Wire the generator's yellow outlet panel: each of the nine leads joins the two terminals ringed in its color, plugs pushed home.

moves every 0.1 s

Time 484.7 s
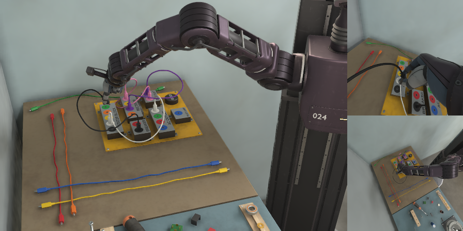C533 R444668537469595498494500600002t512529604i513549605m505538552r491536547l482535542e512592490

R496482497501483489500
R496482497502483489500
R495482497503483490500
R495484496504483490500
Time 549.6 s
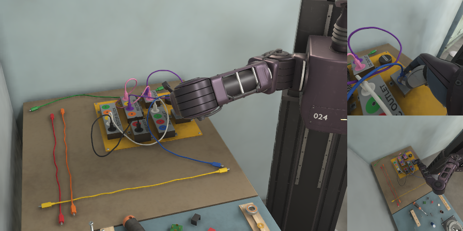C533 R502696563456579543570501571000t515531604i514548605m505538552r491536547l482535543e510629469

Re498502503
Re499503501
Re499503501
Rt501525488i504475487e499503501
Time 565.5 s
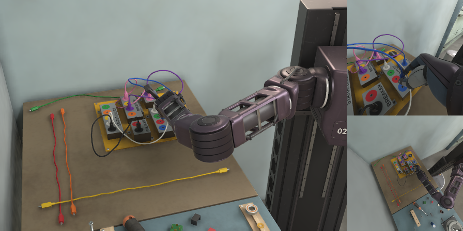C533 R489685539455577545570500571001t512530604i513549605m506538553r491536547l482535543e518638441

R501518500498500500500
R501516500498500500500
R501511500
R501508500
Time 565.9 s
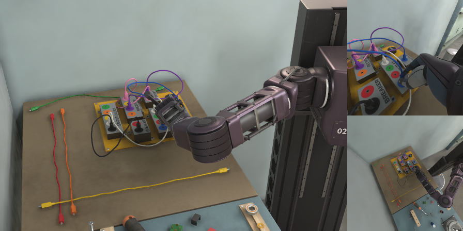C533 R489691539455578543570501571001t512530604i513549605m506538553r491536547l482535543e517639442

R501506500e498499502
R501505500e498498502
R501504500t502518493i503483493e499501501
Rt502521491i504480491
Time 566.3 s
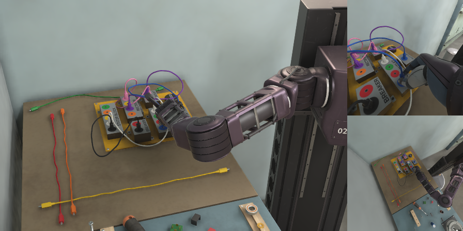C533 R489692539454578543570502571001t514530604i513549605m506538553r491536547l482535543e516639443

R500503499t502524489i505477489
Rt502527487i505474486
Rt503529485i506471484
Rt504532482i507469481
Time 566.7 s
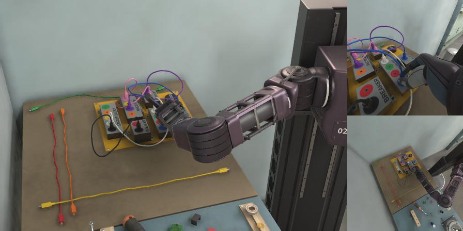C533 R489693539454578543570502571000t514531604i514549605m506538553r491536547l482535543e516640443

hold
hold
hold
hold
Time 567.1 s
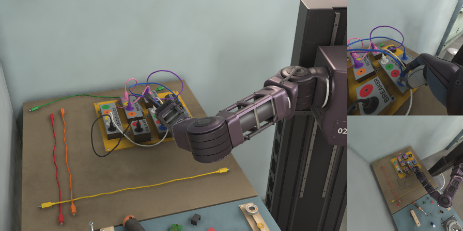C533 R489693539454578543570501571000t514531604i513549605m506538553r491536547l482535543e517640443

R500503500499492500500
R500503500499484500500e490458513
R503504501499483499500e492472511
R504504501500486499500e501507497
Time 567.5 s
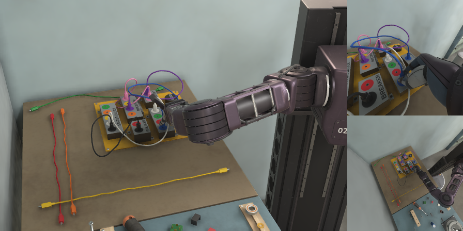C533 R489693540448578535557502582000t515531604i513549605m506538553r491536547l482535543e514630446

R501503500500487500500
R499503499500489500500
R499503499500498500500
R499503498499506500500
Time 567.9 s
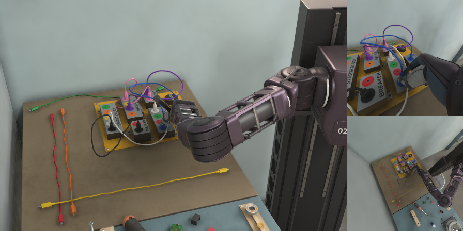C533 R489693540446578531551501586000t517531604i513549605m506538553r491536547l482535543e516640443

R500503497499511500500e488453518
R496503496499511501500e494478510
R496503497499513501500e504519494
R497503497499517500500e509544487
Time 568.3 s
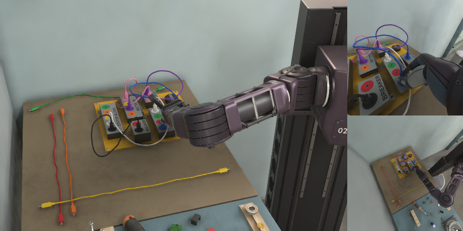C533 R489693539450578539564503577000t516531603i513549605m506538553r491536547l482535543e515632445

R498503496500520499500
R498503497500522499500
R498503497500523499500
R498503498500520500500
